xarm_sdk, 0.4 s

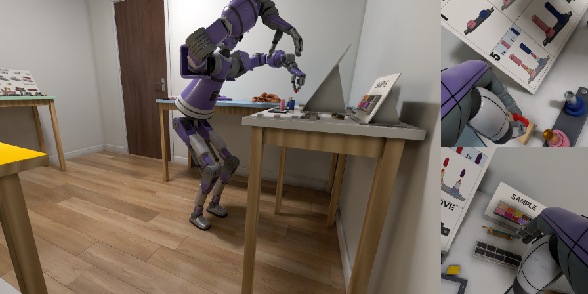R 562 -204 1076, 0 0 -100, 100 0 0, 96, tips 15 -12 123, 21 106 124, 4 106 125, -13 107 122. L 438 354 959, 0 1 -100, -96 30 0, 0, tips 15 -35 124, 17 -57 126, 7 -44 63, -10 -42 56. Base. Camera 910 -1029 929, -60 76 -26, 78 62 2
right.set_servo_cartesian([562.0, -203.8, 1075.8, -179.8, 0.1, 90.0])
right.set_gripper_position(850)
right.move_thumb(14.9, -12.0, 123.1)
right.move_index(21.1, 105.6, 124.2)
right.move_middle(3.9, 106.3, 125.3)
right.move_ring(-12.5, 106.7, 121.6)
left.set_servo_cartesian([438.1, 353.7, 959.0, 180.0, 0.6, -107.2])
left.set_gripper_position(3)
left.move_thumb(15.3, -35.1, 124.2)
left.move_index(17.0, -56.5, 125.7)
left.move_middle(6.6, -44.2, 62.8)
left.move_ring(-9.8, -42.0, 56.3)
base.move(0.0, 0.0, 0.0)

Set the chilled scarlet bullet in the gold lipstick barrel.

right.set_servo_cartesian([562.1, -203.7, 1075.8, -179.9, 0.1, 90.0])
left.set_servo_cartesian([414.8, 341.0, 955.2, 180.1, 0.1, -97.9])
left.set_gripper_position(0)
left.move_thumb(16.3, -45.7, 120.8)
left.move_index(18.5, -44.3, 121.3)
left.move_middle(6.6, -45.2, 63.0)
left.move_ring(-10.3, -42.4, 55.8)
base.move(-0.2, -0.2, 0.0)
